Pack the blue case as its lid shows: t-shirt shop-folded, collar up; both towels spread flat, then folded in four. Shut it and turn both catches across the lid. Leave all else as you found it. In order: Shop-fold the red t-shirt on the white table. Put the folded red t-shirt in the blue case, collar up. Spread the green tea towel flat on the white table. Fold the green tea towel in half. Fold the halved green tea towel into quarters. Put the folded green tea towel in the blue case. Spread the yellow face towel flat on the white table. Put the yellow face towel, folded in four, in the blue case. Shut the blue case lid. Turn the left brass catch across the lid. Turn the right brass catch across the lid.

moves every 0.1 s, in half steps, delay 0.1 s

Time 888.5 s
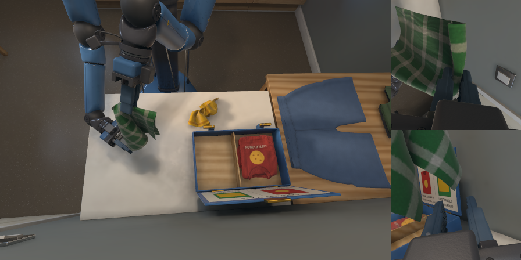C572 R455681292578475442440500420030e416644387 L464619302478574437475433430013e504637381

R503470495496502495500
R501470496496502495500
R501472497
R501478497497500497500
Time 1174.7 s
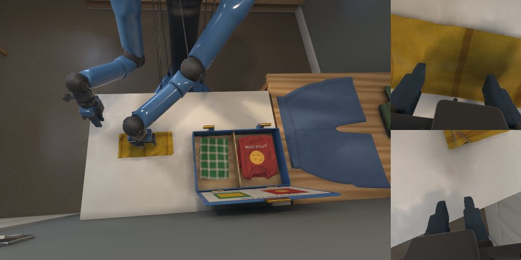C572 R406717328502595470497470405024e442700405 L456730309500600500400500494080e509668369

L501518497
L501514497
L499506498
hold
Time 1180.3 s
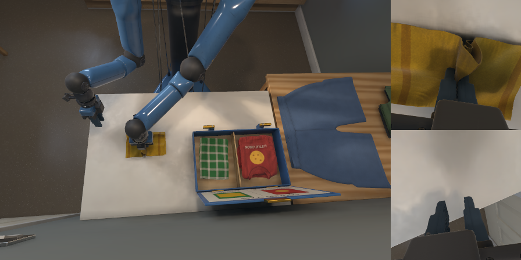C572 R406717328502595470497470405024e442700405 L456736308499600499400499494006e508667368

L503498501
L503490501501500502500
L503484501
L500478500501500502500
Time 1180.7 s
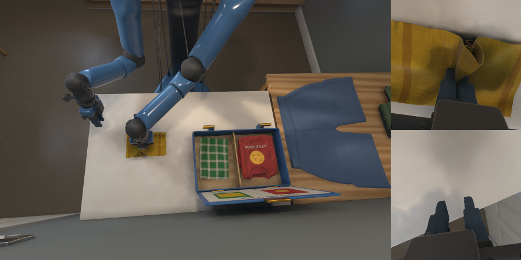C572 R406717328502595470497470405024e442700405 L456735309499600500400499494006e509668368

L500474500501500502500
L500474500501500502500
L500476500501500502500
L500478500501500504500
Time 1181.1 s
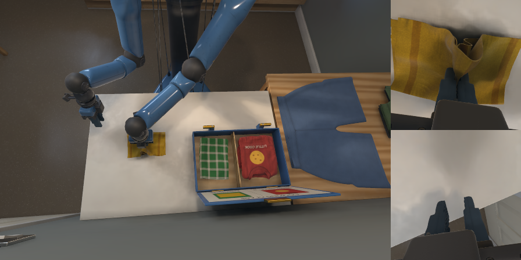C572 R406717328502595470497470405024e442700405 L456729309497600500400497494006e510669369

L500480500
L500484500
L500486500
hold
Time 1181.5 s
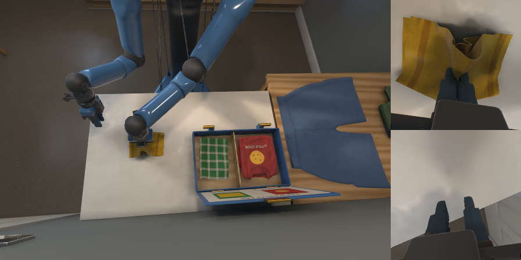C572 R406717328502595470497470405024e442700405 L456725309496600501400496494006e510669369

L500498500499500503500
hold
L500500500500500500500
hold
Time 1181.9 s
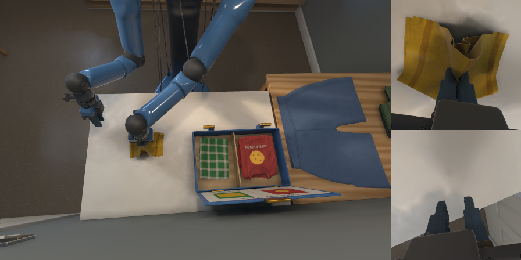C572 R406717328502595470497470405024e442700405 L456725309495600500400495494006e511670369

hold
hold
R500498500
R500492500 L503492501
R500478500e500482500 L503478501e500484500
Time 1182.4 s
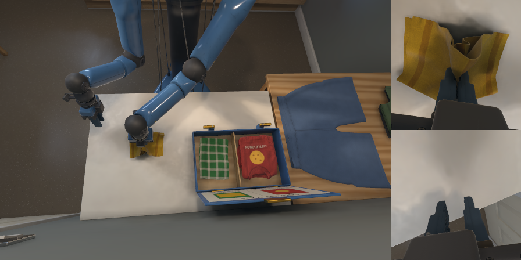C572 R406717328502595470497470405024e442699405 L456725308495600500400495494006e511669369

R500462500e501464502 L500462500e500464500
R500452500e500456500 L500450500e499454498
R501448502e499458498 L501448502e500458500
R501452502e499460498 L500454500e500460500
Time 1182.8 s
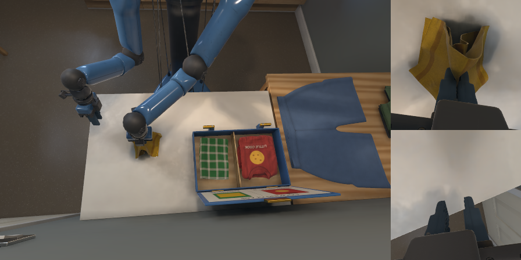C572 R406709328502595470497470405024e441693405 L456717308495600500400495494006e511663369

R500460500e500460500 L500460500e500460500
R500462500e501460502 L500460500e500460500
R500460500e501460502 L500460500e500460500
R500460500e501460502 L500460500e500460500
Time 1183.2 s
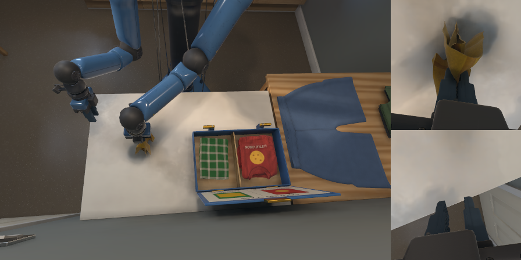C572 R406700328502595470497470405024e441684404 L456707309495600500400495494006e511654369

R500460500e501460502 L500460500e500460500
R500464500e501460504 L500464500e500460500
R500472500e504462507 L500474500e501462502
Re504478507 L501488502e501478502
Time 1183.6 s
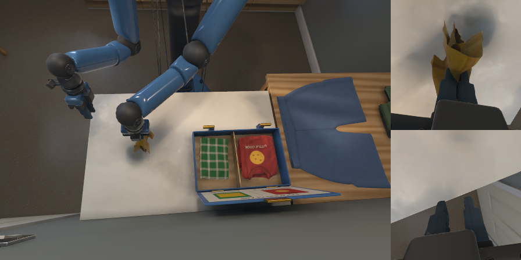C572 R406691328502595470497470405024e441675404 L456699308495600500400495494006e511645369

hold
hold
hold
hold
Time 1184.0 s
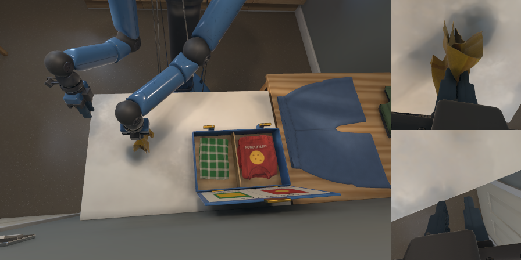C572 R406690328502595470497470405024e442672405 L456698309495600500400495494006e511642369

hold
L500498500
hold
hold
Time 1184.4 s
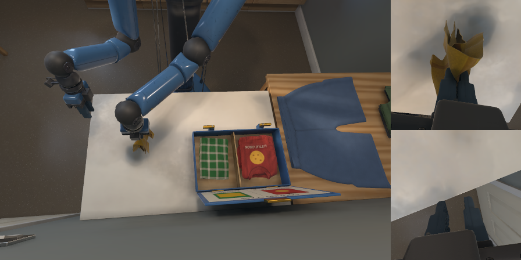C572 R406690328502595470497470405024e441672405 L456697309495600500400495494006e511642369

hold
hold
hold
hold
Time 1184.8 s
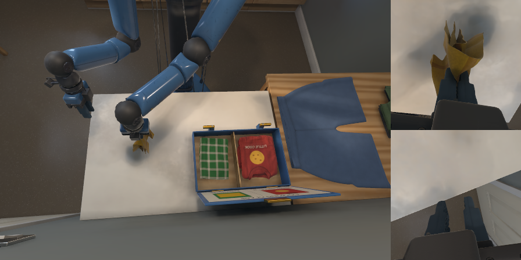C572 R406690328502595470497470405024e441672405 L456697309495600500400495494006e511642369

hold
hold
hold
hold
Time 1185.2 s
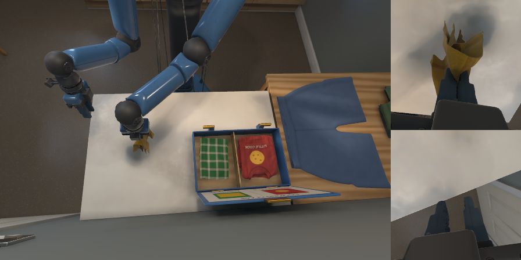C572 R406690328502595470497470405024e441672405 L456697309495600500400495494006e511642369

hold
L506494498499498503500
L511488496499494503500
L514484498499492503500
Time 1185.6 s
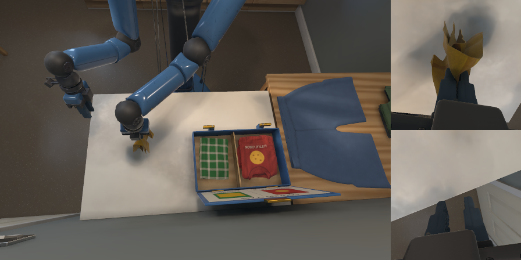C572 R406690328502595470497470405024e441672405 L456697308494600500400494494006e511643369

L516484497499490504500
L517482495500490506500
L521480493499488504500
L523478493497488505500
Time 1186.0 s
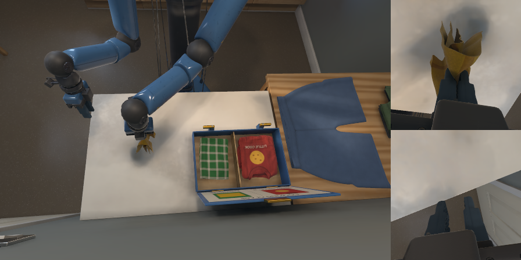C572 R406690328502595470497470405024e441672405 L460693307491600499401491487006e514645370

L525478494498488507500
L527478492498486507500
L529480491498484507500
L531480490499484509500
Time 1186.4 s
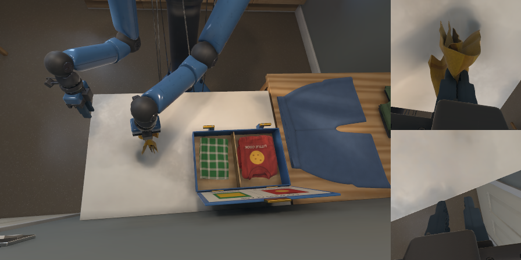C572 R406690328502595470497470405024e441672405 L465689306487599496404486477006e519649371

L534482489499482509500
L536486489498480507500
L540488486496478508500
L541490485496476508500
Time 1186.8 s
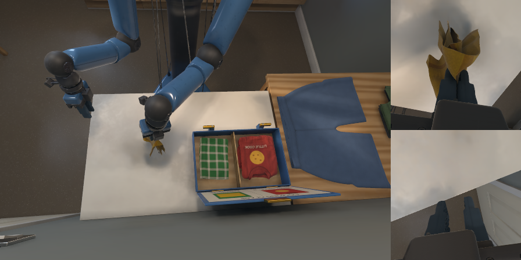C572 R406690328502595470497470405024e441672405 L473685303481598492409480465006e524652372

L544492486495474506500
L546494486495474506500
L549492483495474506500
L549492483495472506500
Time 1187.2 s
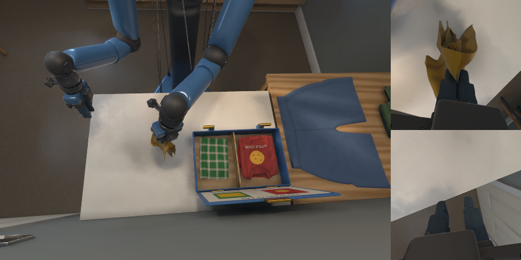C572 R406690328502595470497470405024e441672405 L482683300478597485418474449006e530656374

L551494482495472506500
L553496481495472506500
L553494481495472506500
L553496481495470504500
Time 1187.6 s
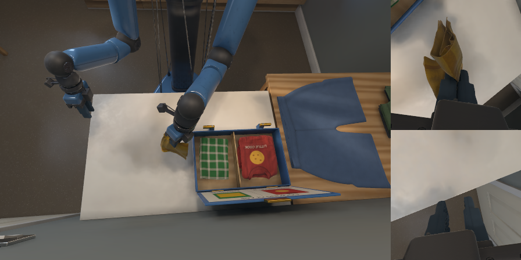C572 R406690328502595470497470405024e441672405 L493682296478595477432468434006e536659376

L553496481495470504500
L551498482495472506500
L551498482495474504500
L549498483496474501500
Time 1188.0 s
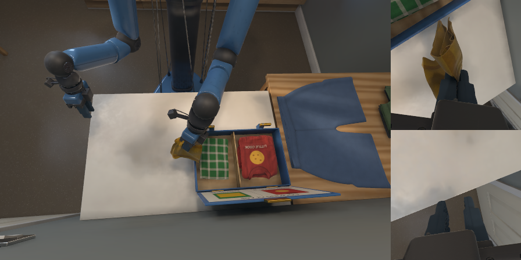C572 R406690328502595470497470405024e441672405 L505681292480593469449464422006e540661378

L549502483496474501500
L547502483498474501500
L546502486498474501500
L543502484497476499500
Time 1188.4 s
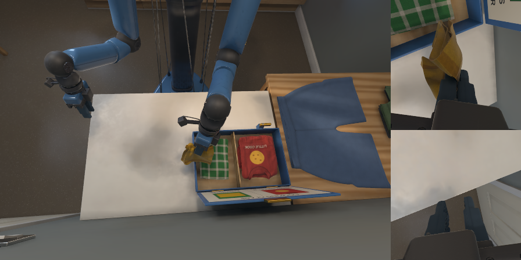C572 R406690328502595470497470405024e441672405 L516681288486592464466461414006e543662378

L541504485497478499500
L540504486498478501500
L540506488498478501500
L536506489498480501500
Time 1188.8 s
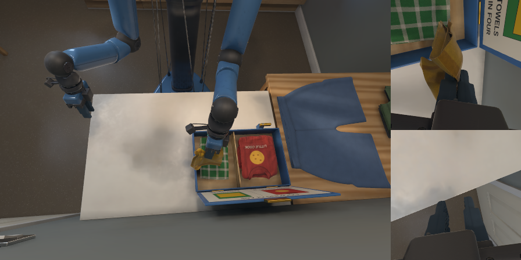C572 R406690328502595470497470405024e441672405 L525682284492592461482460410006e546662378

L534504487498482501500
L532504488498484501500
L528504489498486501500
L525504492497486499500
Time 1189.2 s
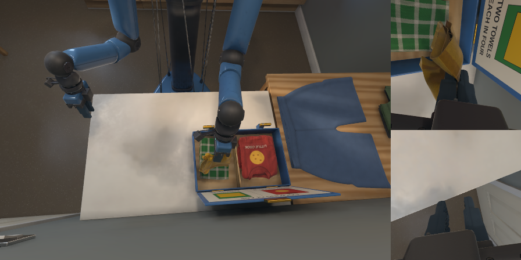C572 R406690328502595470497470405024e441672405 L533683282498591459495459409006e547662378

L523502493497488499500
L519502494500490500500
L515502493500492500500
L510502497500494500500
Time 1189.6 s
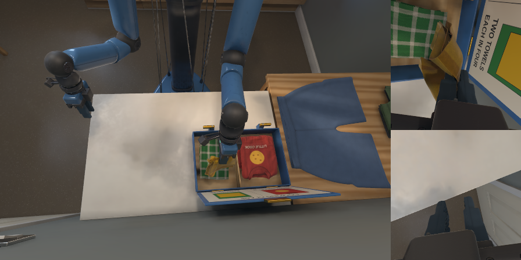C572 R406690328502595470497470405024e441672405 L538684280502591458503458409006e548662377

hold
hold
hold
hold
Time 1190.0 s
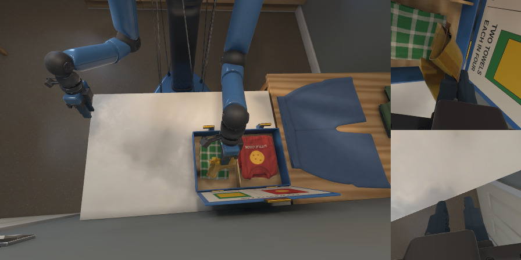C572 R406690328502595470497470405024e441672405 L539685279503591458506458409006e549662377

hold
L499502498498500501500
L500504494
L500506494498500501500
L500508494
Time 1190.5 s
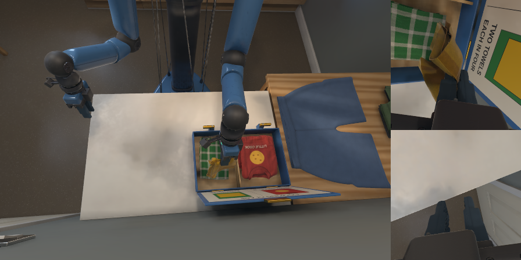C572 R406690328502595470497470405024e441672405 L539685279503590457506457410006e549662377

L502510493497500499500
L501510491
L500510492496500501500
L500510492496500501500
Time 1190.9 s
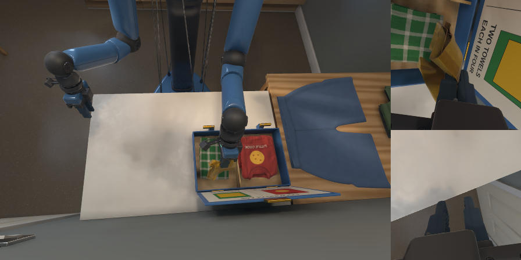C572 R406690328502595470497470405024e441672405 L539688277503590456505456411006e549662377

L502512493496500499500
L502512493
L502514493496500499500
L501514491
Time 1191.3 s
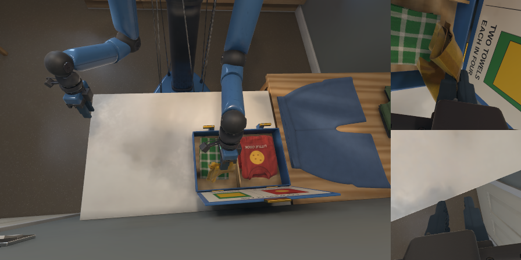C572 R406690328502595470497470405024e441672405 L539690275503588453505453412006e549662378

L500516494496500499500
L500516494496500499500
L501518496496500499500
L501518496496500501500
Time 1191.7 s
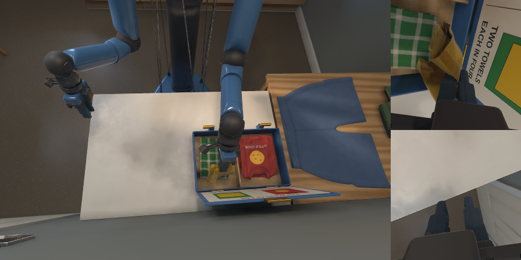C572 R406690328502595470497470405024e441672405 L539694273503587451505451413006e549663379

L501518497494500502500
L501520497494500500500
L499522498
L500522500497500499500
